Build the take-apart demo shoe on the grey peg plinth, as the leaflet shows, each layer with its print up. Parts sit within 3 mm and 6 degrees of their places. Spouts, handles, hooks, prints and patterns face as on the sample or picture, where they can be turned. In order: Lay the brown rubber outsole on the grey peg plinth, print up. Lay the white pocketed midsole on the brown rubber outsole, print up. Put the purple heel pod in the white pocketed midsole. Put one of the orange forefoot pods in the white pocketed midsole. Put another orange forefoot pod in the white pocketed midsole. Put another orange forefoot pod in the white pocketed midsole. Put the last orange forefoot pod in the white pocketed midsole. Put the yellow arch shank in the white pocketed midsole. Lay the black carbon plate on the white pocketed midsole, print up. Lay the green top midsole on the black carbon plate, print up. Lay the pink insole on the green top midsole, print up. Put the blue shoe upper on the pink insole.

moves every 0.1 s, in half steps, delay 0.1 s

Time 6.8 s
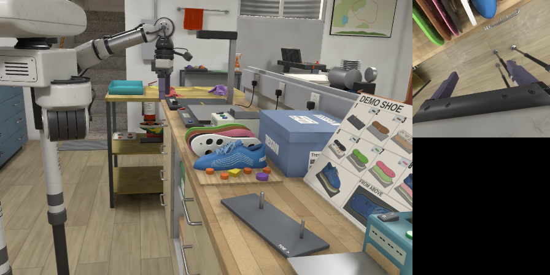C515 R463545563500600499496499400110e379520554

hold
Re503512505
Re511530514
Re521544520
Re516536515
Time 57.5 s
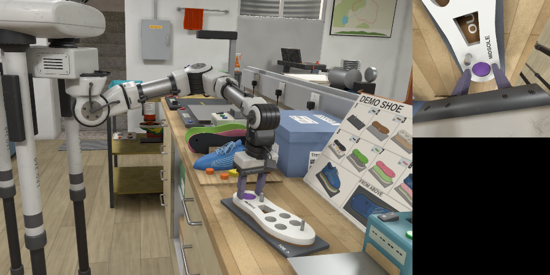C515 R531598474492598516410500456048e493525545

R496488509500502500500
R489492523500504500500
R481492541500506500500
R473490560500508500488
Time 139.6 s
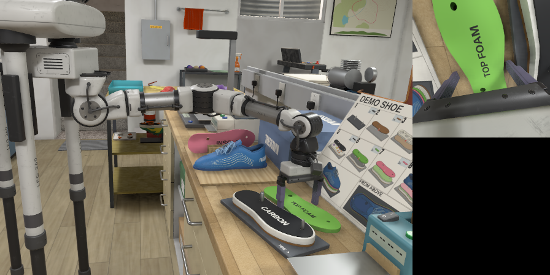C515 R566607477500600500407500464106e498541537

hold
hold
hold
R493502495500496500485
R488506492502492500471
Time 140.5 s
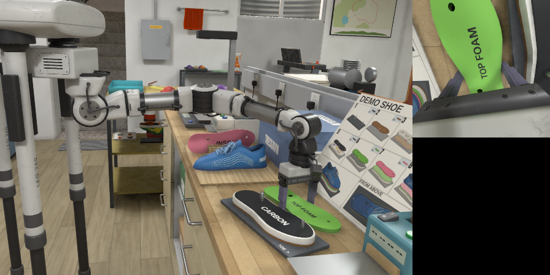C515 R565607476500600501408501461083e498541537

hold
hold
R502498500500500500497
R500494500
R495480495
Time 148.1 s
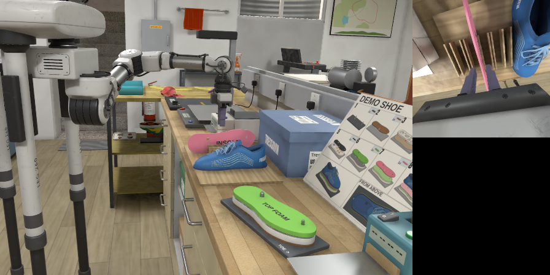C515 R516576588500600500518500402022e426519601

hold
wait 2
R500504500
R500510500
R500522502500502500500
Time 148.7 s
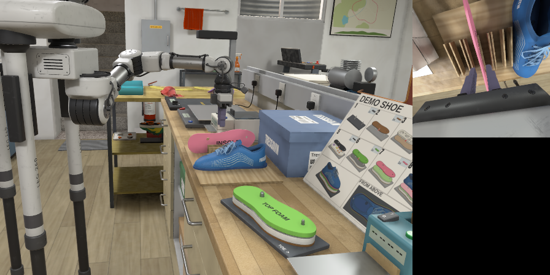C515 R516577588500600500518500402022e426519601

R502534502
R502546502e501518506
R500554500e501520506
R500552500e501522506
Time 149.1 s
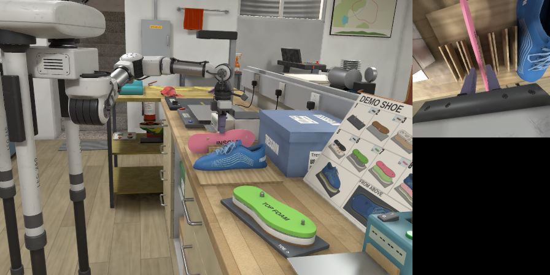C515 R516585589500600500517500402022e426522602

R500544500e501520506
R500528500
R500516500
hold
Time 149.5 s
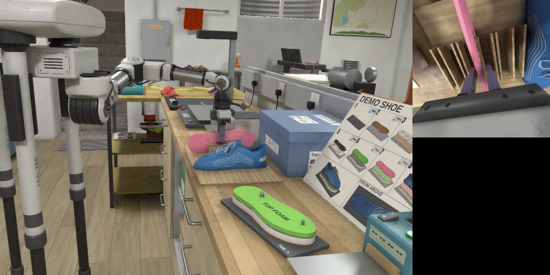C515 R516593589500600500517500402022e426526604

R500502500
R500500500500500500478
hold
hold
hold
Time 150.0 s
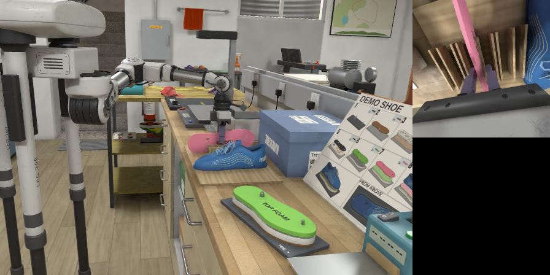C515 R516593589500600500517500402017e426526604

hold
hold
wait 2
R500492500
R500482500
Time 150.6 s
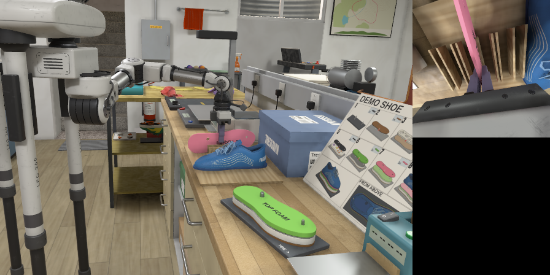C515 R516593589500600500517500402005e426526604

R500462500
R500444498500502500500
R503428487500504500500e501460487
R508422473500508500500
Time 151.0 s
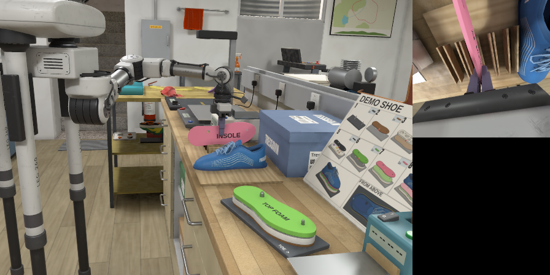C515 R516584588500600500517500401005e426524603

R517428451500516500500
R523442431500524500500
R530456415500530500500e547478479
R532466407500532500500e554482477
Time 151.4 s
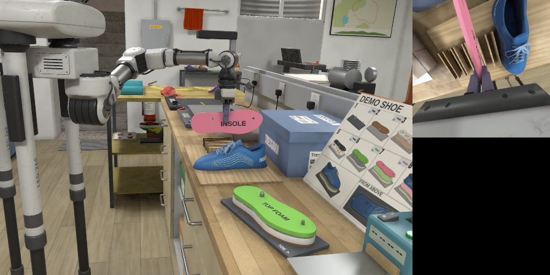C515 R520570577500600500503500400005e430516600

R535476402500532500500e560486474
R534486400500534500500e564492473
R536494397500534500500e567498470
R536498397498536500500e569502468
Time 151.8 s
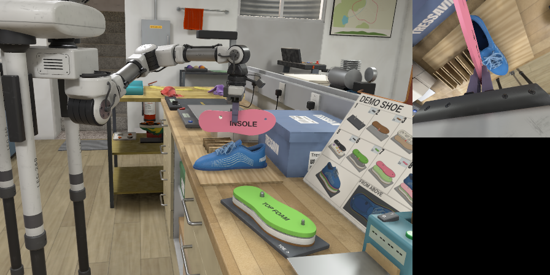C515 R527565555500600501478501402005e443513594

R536502399498534500500e570504464
R534504400500534500500e569504460
R534508400500534500500e571506453
R534510400500534500500e567510452
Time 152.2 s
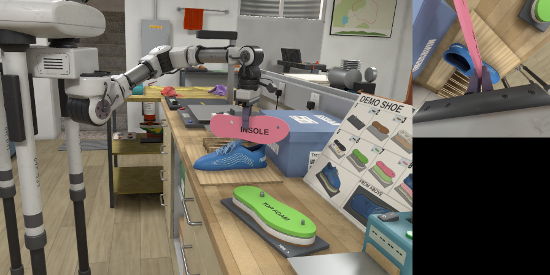C515 R535565533500600500454500411005e458514586

R534514400500534498500e566514448
R534516400500534498500e565514444
R534518400500534500500e564516438
R536520399500534500500e562518432
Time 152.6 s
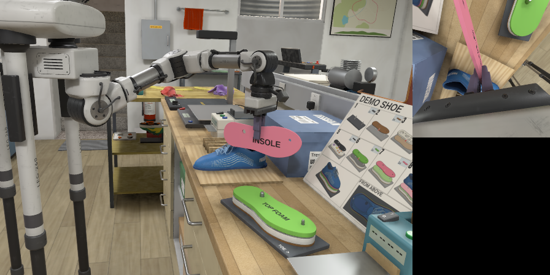C515 R542569512500600500433500425005e473516575

R536522399500534498500e559518427
R536522397500534498500e554520424
R534522400500534498500e553522418
R533522402498532500500e547524417
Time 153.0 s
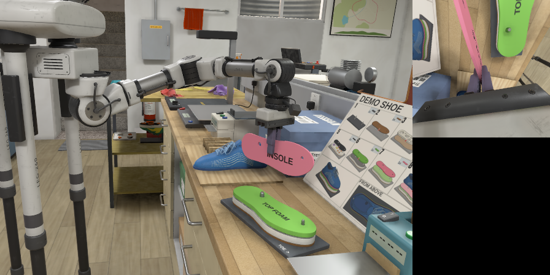C515 R549573490500600501417500445005e486520559

R530520417498528500500e536520426
R522520435500522498500e525516441
R513516460500514498500
R508512480
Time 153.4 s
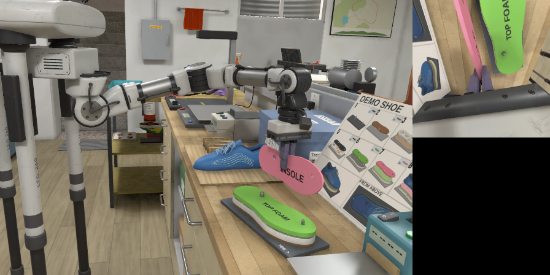C515 R555578474500600500408500462005e494524543

R505506495500502500500
hold
hold
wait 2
R500512500497500503500
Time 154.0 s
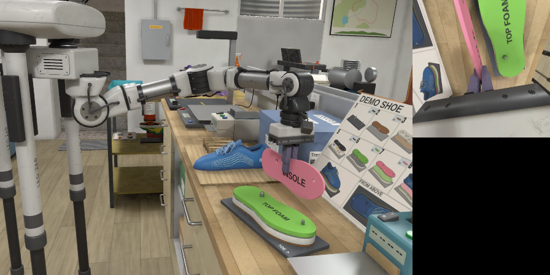C515 R555579472500600500407500463005e495526540

R502526502495500507500
R507546503492502512500
R507560503491502514500
R504560501494500512500e507538496
